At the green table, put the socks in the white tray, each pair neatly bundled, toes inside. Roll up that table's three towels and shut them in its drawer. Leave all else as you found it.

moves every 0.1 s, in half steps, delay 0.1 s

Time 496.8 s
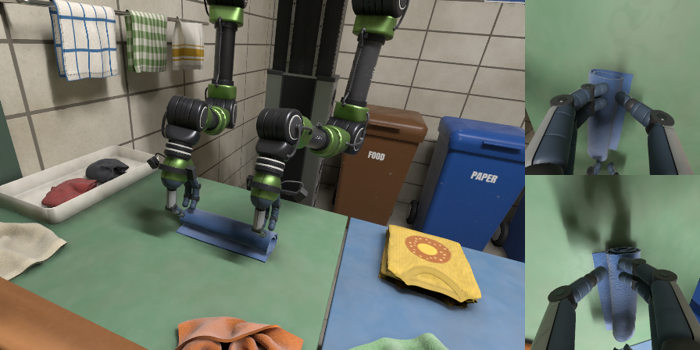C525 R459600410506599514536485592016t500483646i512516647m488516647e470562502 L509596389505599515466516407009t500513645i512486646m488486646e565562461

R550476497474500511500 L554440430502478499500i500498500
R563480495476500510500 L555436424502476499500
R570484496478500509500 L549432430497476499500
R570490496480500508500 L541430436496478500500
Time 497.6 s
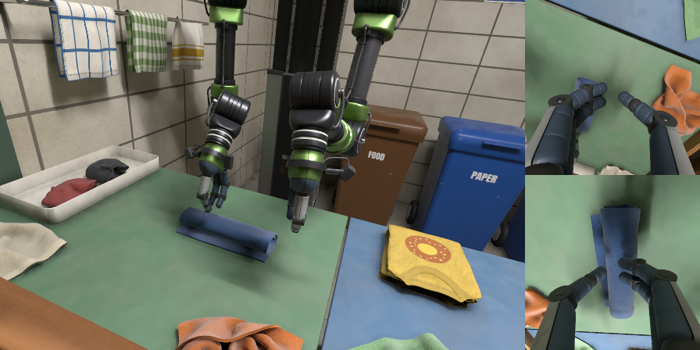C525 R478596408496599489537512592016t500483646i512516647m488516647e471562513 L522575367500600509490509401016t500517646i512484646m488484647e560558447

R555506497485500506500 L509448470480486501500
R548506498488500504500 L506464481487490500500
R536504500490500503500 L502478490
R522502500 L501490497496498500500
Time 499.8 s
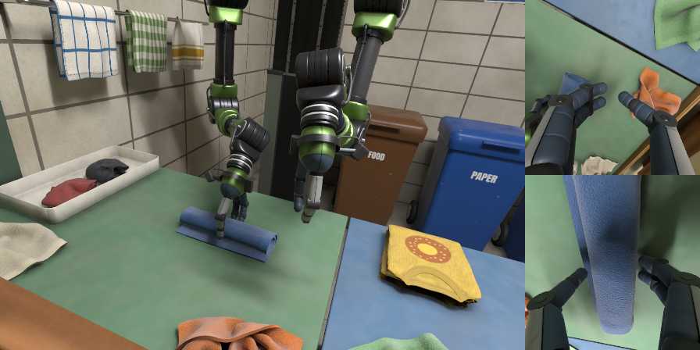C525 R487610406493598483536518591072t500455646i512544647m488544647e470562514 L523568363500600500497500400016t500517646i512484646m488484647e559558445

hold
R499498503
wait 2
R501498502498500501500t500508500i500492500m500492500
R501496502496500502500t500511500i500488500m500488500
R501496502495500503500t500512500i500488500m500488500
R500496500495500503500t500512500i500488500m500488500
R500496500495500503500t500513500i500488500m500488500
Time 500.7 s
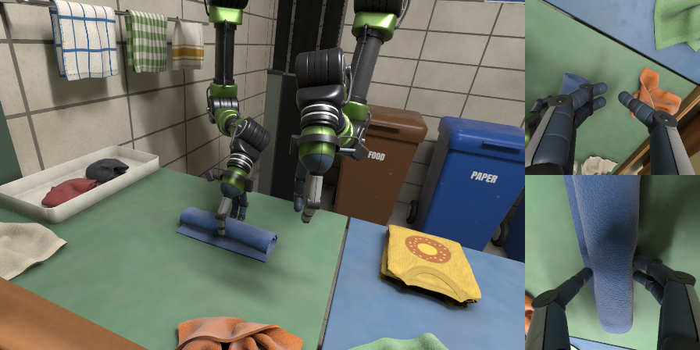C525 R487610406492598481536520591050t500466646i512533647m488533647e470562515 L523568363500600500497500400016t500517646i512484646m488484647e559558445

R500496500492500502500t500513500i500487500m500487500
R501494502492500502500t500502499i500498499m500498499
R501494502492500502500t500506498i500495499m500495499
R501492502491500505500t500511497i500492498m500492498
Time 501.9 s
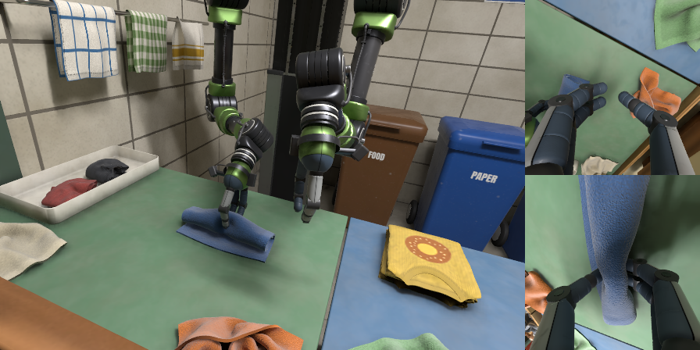C525 R487607406487593467535536587015t500484644i512517645m488517645e467562520 L523568363500600500497500400016t500517646i512484646m488484647e559558445

R502490504490500503500
R502492504492500502500
R502494504495500503500
hold
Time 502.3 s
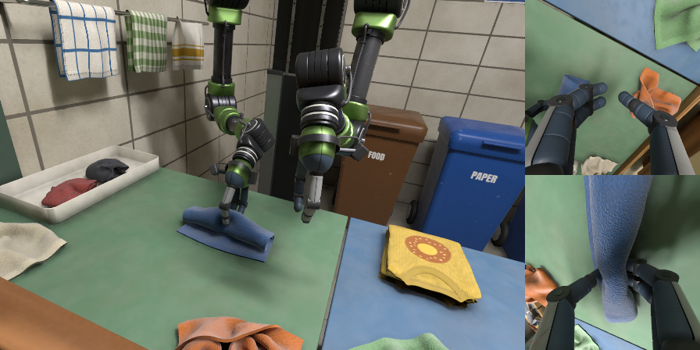C525 R487606406485591462534540585015t500484644i512517645m488517645e466562522 L523568363500600500497500400016t500517646i512484646m488484647e559558445

hold
R499498503498500501500
hold
hold
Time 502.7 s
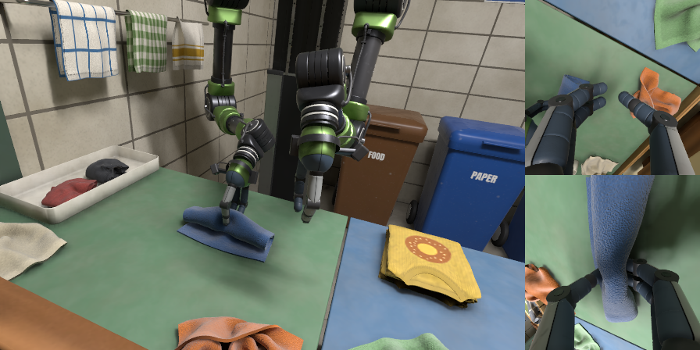C525 R487605406485591461534542584015t500484644i512516645m488517645e466562522 L523568363500600500497500400016t500517646i512484646m488484647e559558445

hold
R501496502500500500500
R501494502502502499500
R499484503505504497500
R496476505509508495500
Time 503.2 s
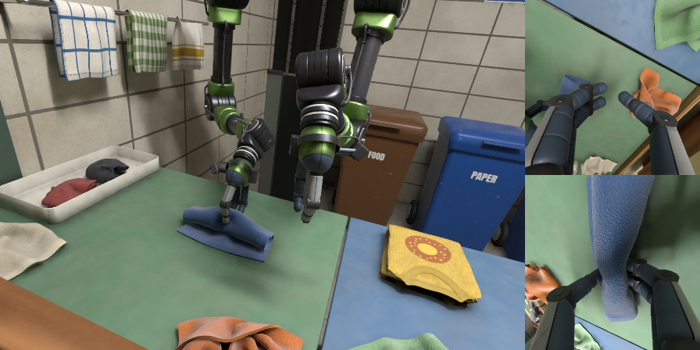C525 R487605406485591462534541584015t500484644i512516645m488517645e466562521 L523568363500600500497500400016t500517646i512484646m488484647e559558445

R492462506512512494500
R490452507517518494500
R485452510520524492500
R481458515523528488500
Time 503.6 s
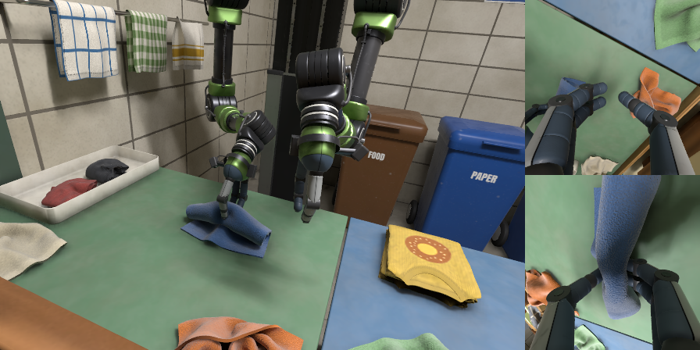C525 R485599407485594469542534584015t500485644i512516645m488517645e468562518 L523568363500600500497500400016t500517646i512484646m488484647e559558445

R474468520522534486500
R469474527520538487500
R464478530518540486500
R459482535518542486500
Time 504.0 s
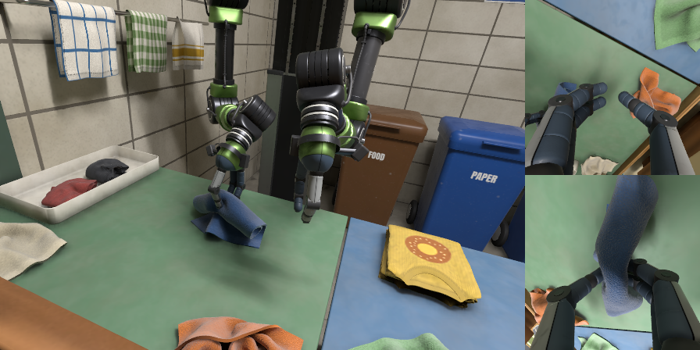C525 R481594411488598484559520578014t500485643i512517645m488517645e470562513 L523568363500600500497500400016t500517646i512484646m488484647e559558445

R456486536515544485500
R452488538513546486500
R449488540511548487500
R448490543511548486500
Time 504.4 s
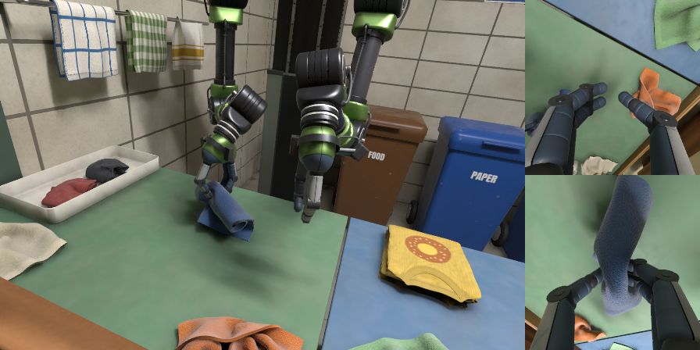C525 R474592417494600494578509562014t500485643i512517645m488517645e471562511 L523568363500600500497500400016t500517646i512484646m488484647e559558445

R448492543511548486500
R447494545510548484500
R446496544510546484500
R446496544507546483500
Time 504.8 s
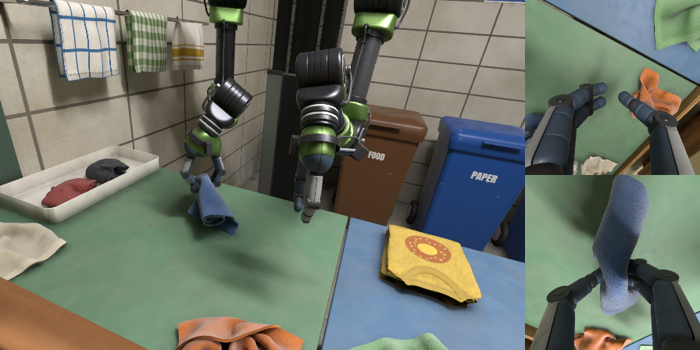C525 R465591423502600500592498540014t500485643i512517645m488517645e471562512 L523568363500600500497500400016t500517646i512484646m488484647e559558445

R448498543506546481500
R448498543504546482500
R448500543503544480500
R448502543503544480500
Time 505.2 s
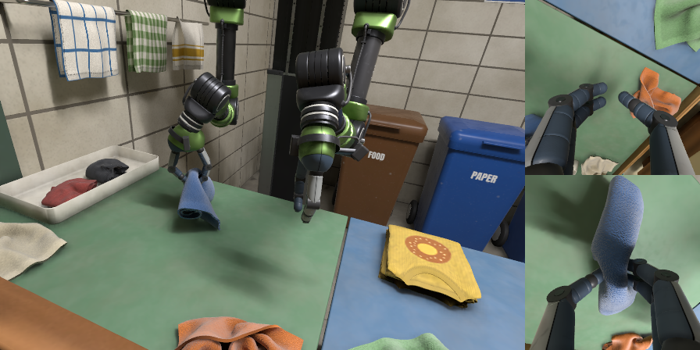C525 R457591430513599501598487515014t500485643i512517645m488517645e471562514 L523568363500600500497500400016t500517646i512484646m488484647e559558445

R446504544501544479500
R446504544501544479500
R448506543499544480500 L501498502
R450506542497542481500
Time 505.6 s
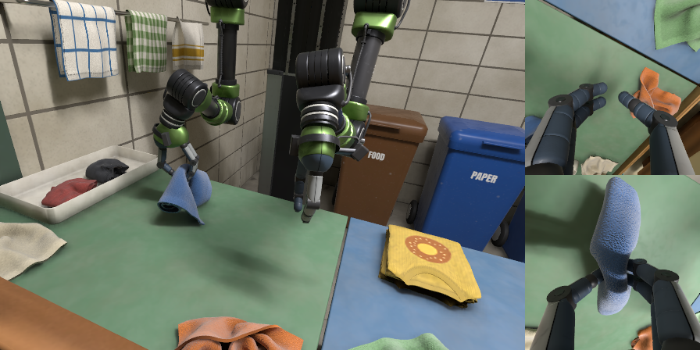C525 R449592437524597497597475491014t500486643i512516645m488517645e472562516 L523568363500600500497500400016t500517646i512484646m488484647e559558445

R455506539496538484500
R459506535497532486500
R469506527496526488500
R477504521497518490500
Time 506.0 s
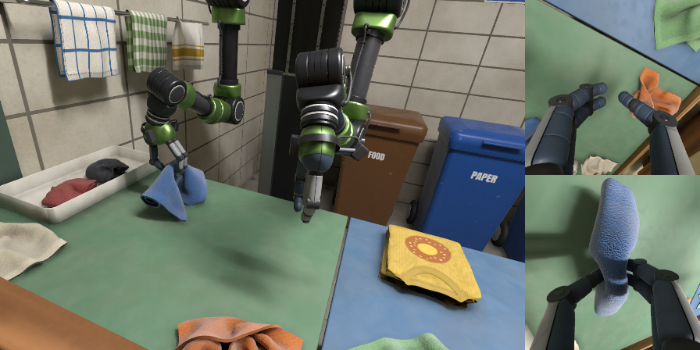C525 R441593442532594490590466472014t500486643i512516645m488517645e474562518 L523568363500600500497500400016t500517646i512484646m488484647e559558445

R485502515499512494500
R491500509
R496500505500504500500
R499500503
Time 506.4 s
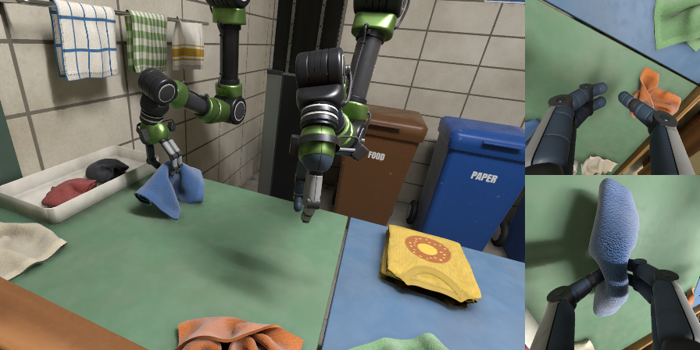C525 R439593445535593487586463466014t500486643i512516645m488517645e474562518 L523568363500600500497500400016t500517646i512484646m488484647e559558445

R501500502500502500500
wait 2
R501498502
hold
R497498504501500502500
R491496505501500506500
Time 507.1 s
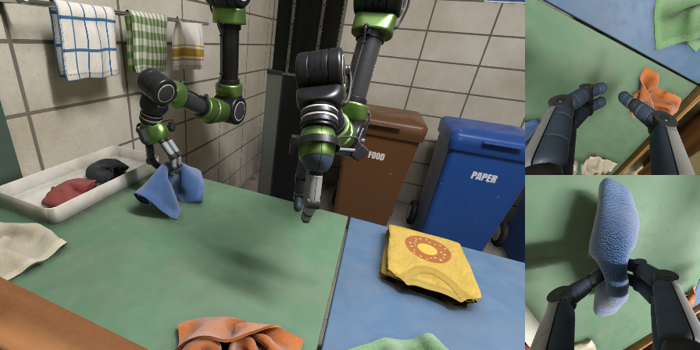C525 R439593445535593486586463465014t500486643i512516645m488517645e474562518 L523568363500600500497500400016t500517646i512484646m488484647e559558445

R479494511506500517500
R465492516510500528500
R455492521515500537500
R448492522518500543500
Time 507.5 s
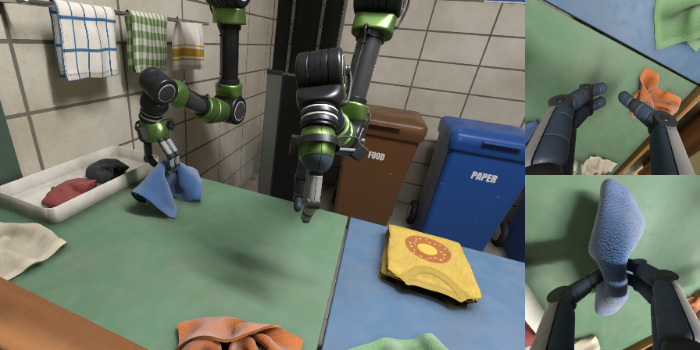C525 R435593446525596490589473464014t500485643i512516645m488517645e474562518 L523568363500600500497500400016t500517646i512484646m488484647e559558445

R447494523519500546500i500495499
R447496523519500549500
R448498522519500549500m500495499
R451498523519500549500t500507498
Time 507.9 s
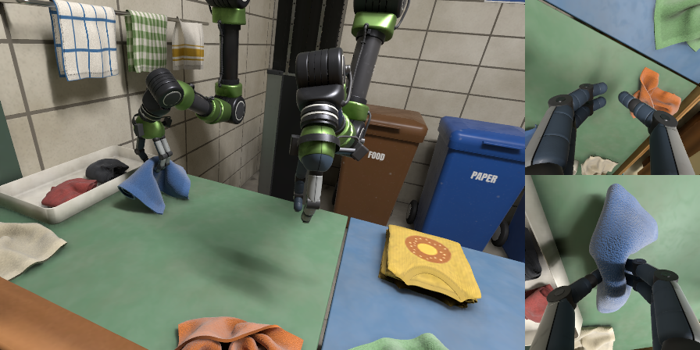C525 R425592450500600500593500463014t500485644i512515645m488516645e474562519 L523568363500600500497500400016t500517646i512484646m488484647e559558445

R455500521519500549500m500495499
R458502519519500546500
R467502515516500539500
R476502510510500528500t500506498i500497499
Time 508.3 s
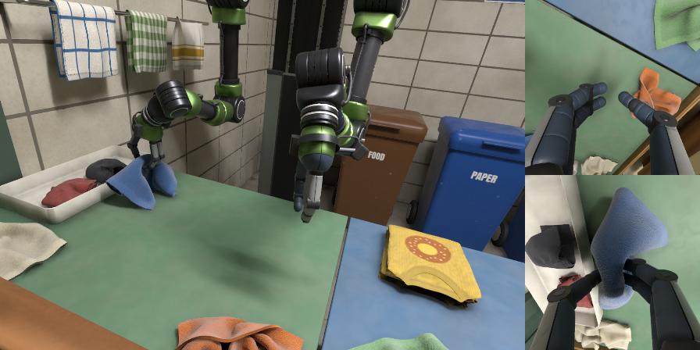C525 R417592453475596510589527464014t500484644i512515645m488515645e474562521 L523568363500600500497500400016t500517646i512484646m488484647e559558445

R493502504506500517500i500497500m500497500
R506502499503500510500t500505499i500498500m500498500
R526504493502500508500t500504499
R542508485502500508500t500503499i500499500m500499500
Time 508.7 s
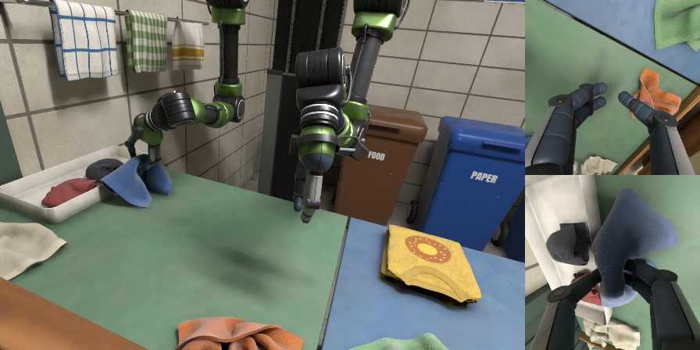C525 R415593454465593514586538466015t500484645i512516646m488516646e474562522 L523568363500600500497500400016t500517646i512484646m488484647e559558445

R553512481t500503499
R559512479t500502499i500500501
R561514478m500500501
R561514478t500501499
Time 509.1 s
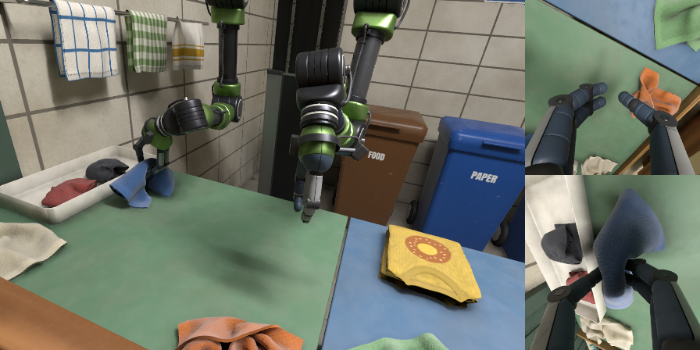C525 R424595451462591515585541466017t500483645i512517646m488517646e472562521 L523568363500600500497500400016t500517646i512484646m488484647e559558445

R551512481t500501500i500499500
R540510486
R525506492
R514502497
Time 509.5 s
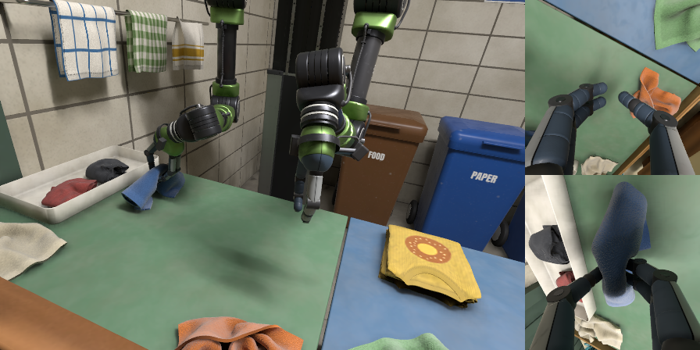C525 R431597447462591515585541466019t500482646i512517647m488518647e471562519 L523568363500600500497500400016t500517646i512484646m488484647e559558445

hold
hold
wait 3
R500498500500496500500
R499498498499494498500
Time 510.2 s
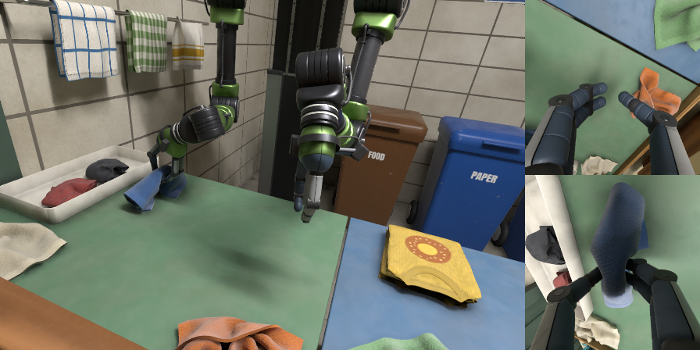C525 R433597447462591515585541466019t500482646i512517647m488518647e471562519 L523568363500600500497500400016t500517646i512484646m488484647e559558445

R498496496499490498500
R498494496498488496500
R497492495500484496500
R496490493499480494500
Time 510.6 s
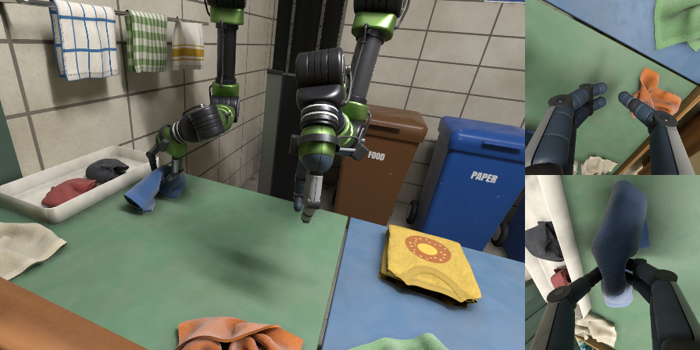C525 R432597446463592512587539471019t500482646i512517647m488518647e471562520 L523568363500600500497500400016t500517646i512484646m488484647e559558445

R494488489499474494500
R494488488496470493500
R494486485496468493500
R494486485498466492500
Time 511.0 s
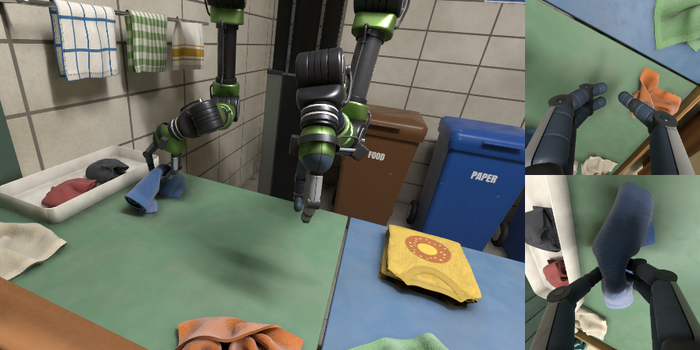C525 R431595444465593507592536483019t500482646i512518647m488518647e471562523 L523568363500600500497500400016t500517646i512484646m488484647e559558445

R494488485499464494500
R492488484500462496500
R493490486500462496500
R493492486499460498500
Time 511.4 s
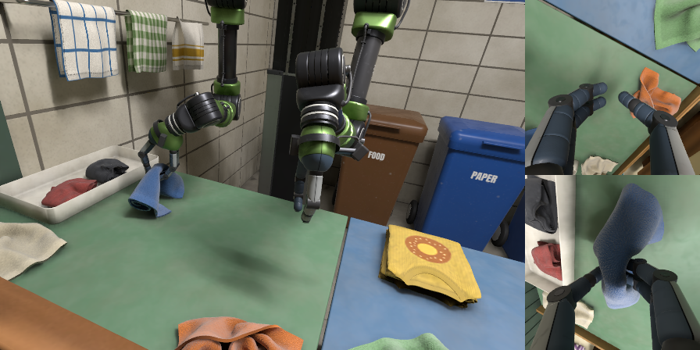C525 R430593441468595500595532502019t500482646i512518647m488518647e472561527 L523568363500600500497500400016t500517646i512484646m488484647e559558445

R493494486499460498500i500499499
R494496483498458501500
R491496482498456501500
R491496482498454501500
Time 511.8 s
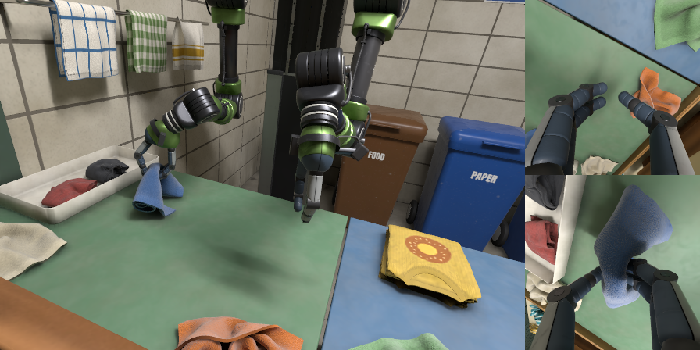C525 R429593438470595493592531523019t500482646i512518647m488518647e474560531 L523568363500600500497500400016t500517646i512484646m488484647e559558445

R489496483499452503500
R489498483499452503500
R489498483497454504500
R490496485497458504500
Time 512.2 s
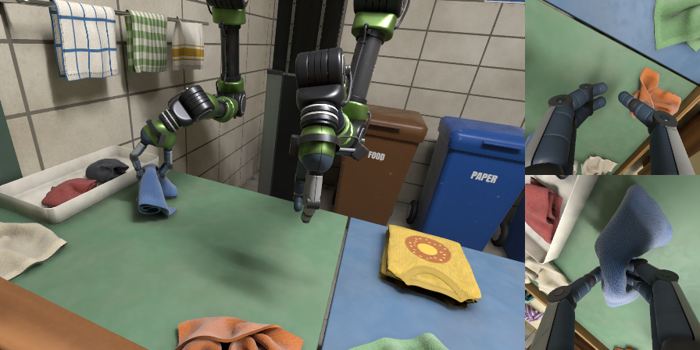C525 R427592435472595485583532547019t500482646i512518647m488518647e476559535 L523568363500600500497500400016t500517646i512484646m488484647e559558445

R494496488495466503500
R496498493495474503500
R502502504496484502500
R505504513497490504500
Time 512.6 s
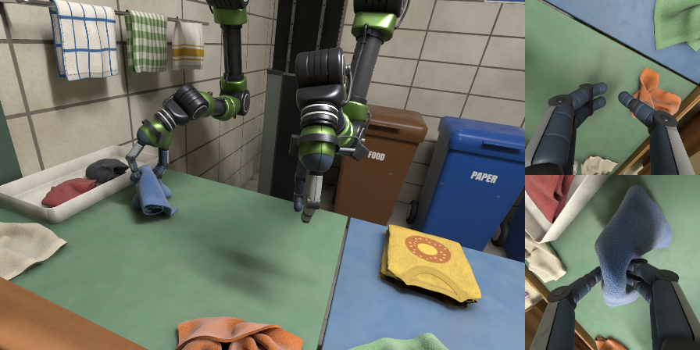C525 R426592433474594478572534560019t500482646i512518647m488518647e479558537 L523568363500600500497500400016t500517646i512484646m488484647e559558445

R512508528497494504500
R517514541497496504500
R522518552
R526520559496498502500
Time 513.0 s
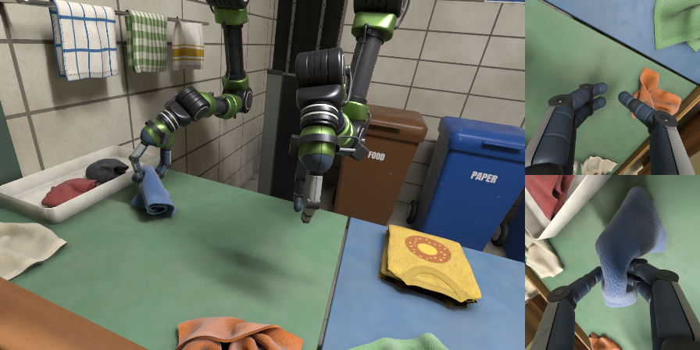C525 R428594437473593476569536562019t500482646i512518647m488518647e481556545 L523568363500600500497500400016t500517646i512484646m488484647e559558445

R526522559
R524522555
R521520550500500500500
R522520547502500499500
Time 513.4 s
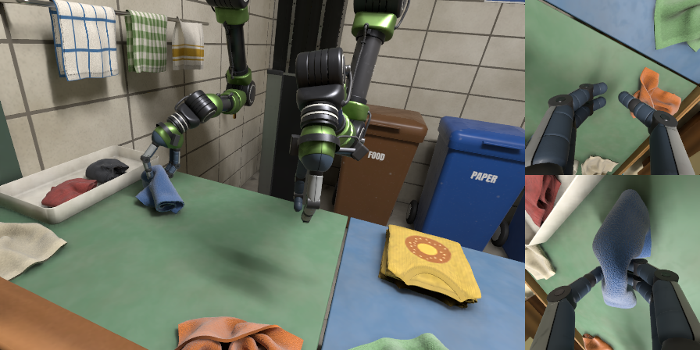C525 R431597446473593475569537562019t500482646i512518647m488518647e483551555 L523568363500600500497500400016t500517646i512484646m488484647e559558445

R521520545
R521520545504500498500
R518520544504500495500
R517520541504500495500
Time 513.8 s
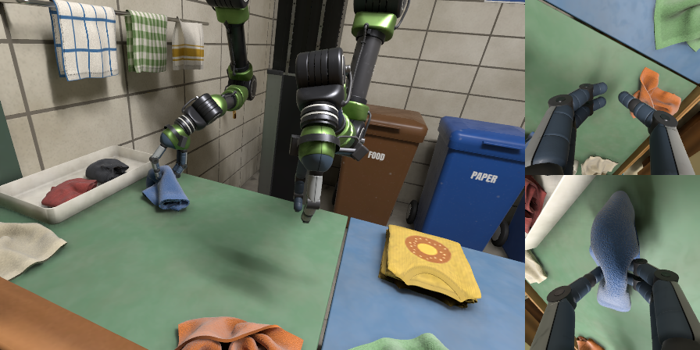C525 R435601453473593476569536563019t500482646i512518647m488518647e484547561 L523568363500600500497500400016t500517646i512484646m488484647e559558445

R514518536505500493500
R514516531507500492500
R511512526509500491500
R509510522509500491500
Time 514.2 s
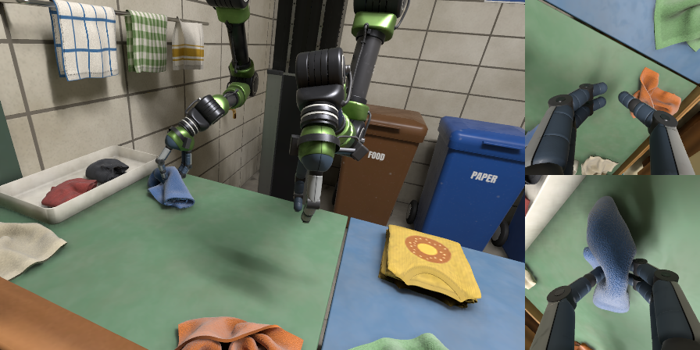C525 R437604458477595479570531564019t500482646i512518647m488518647e486545564 L523568363500600500497500400016t500517646i512484646m488484647e559558445

R506508517509500491500
R505506513
R505504509504500495500
hold
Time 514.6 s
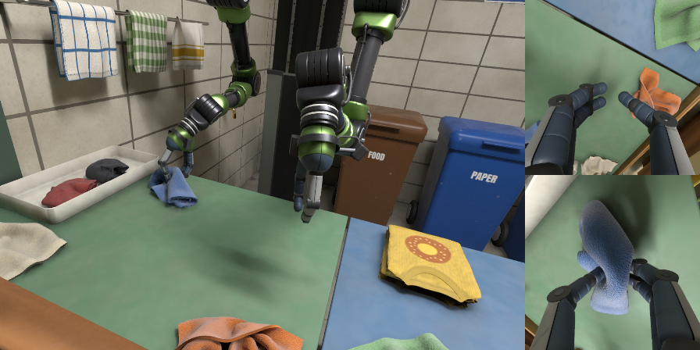C525 R438605461481597483572526565019t500482646i512518647m488518647e488545563 L523568363500600500497500400016t500517646i512484646m488484647e559558445

hold
hold
R501500502
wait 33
R499500503503500496500
